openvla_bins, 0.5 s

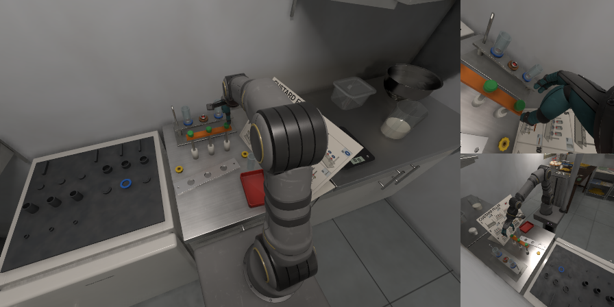R -13 -143 749, 1 63 78, -18 -77 62, 56, tips 13 5 104, 20 73 105, 6 74 106. Base. Head -19 52. Camera 691, 0 -62 -78

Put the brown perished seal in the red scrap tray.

64 87 183 127 112 109 177 128 128 128 128 128 128 128 128 128 128 128 128 128 128
